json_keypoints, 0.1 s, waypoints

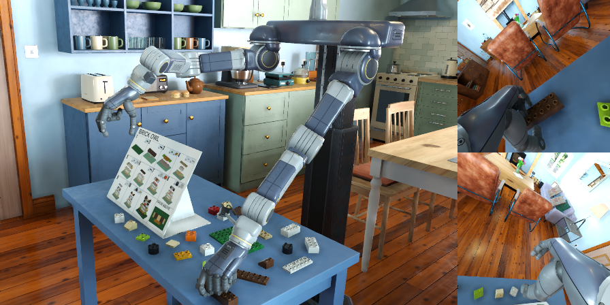R 712 -166 342, 0 0 -100, 92 -38 0, 60, tips 15 10 124, 24 84 125, 6 84 125, -10 40 67, -21 39 60. L 665 266 5, 0 -1 -100, -100 -1 0, 27, tips 16 -18 106, 16 -75 108, 6 -44 74, -10 -40 66, -22 -39 59. Base. Camera 1239 975 641, -62 -73 -28, -77 64 3
{"right": {"points": [711.7, -166.0, 461.8, 675.0, -151.1, 341.7, 748.4, -181.6, 341.8], "thumb": [15.1, 9.7, 124.5], "index": [23.6, 84.1, 125.4], "middle": [6.4, 84.3, 125.4], "ring": [-9.6, 40.4, 66.5], "little": [-21.2, 39.3, 60.0]}, "left": {"points": [665.1, 266.6, 124.5, 641.9, 265.6, 4.5, 688.5, 266.3, 4.5], "thumb": [16.3, -18.0, 106.3], "index": [16.3, -75.4, 107.9], "middle": [6.2, -44.0, 74.3], "ring": [-9.6, -40.1, 66.4], "little": [-21.6, -38.7, 59.4]}, "base": [0.0, 0.0, 0.000]}

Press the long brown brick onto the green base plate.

{"right": {"points": [711.5, -165.7, 461.8, 674.7, -150.8, 341.8, 748.3, -181.4, 341.8], "thumb": [15.3, 9.3, 124.4], "index": [24.0, 84.5, 125.3], "middle": [6.4, 84.5, 125.4], "ring": [-9.7, 39.8, 66.4], "little": [-21.5, 39.3, 59.6]}, "left": {"points": [665.3, 266.3, 124.5, 642.2, 266.1, 4.6, 688.3, 266.1, 4.5], "thumb": [16.2, -18.0, 106.3], "middle": [6.3, -43.4, 74.4], "ring": [-9.7, -40.2, 65.8], "little": [-21.2, -38.9, 60.2]}, "base": [-0.1, -0.2, 0.000]}
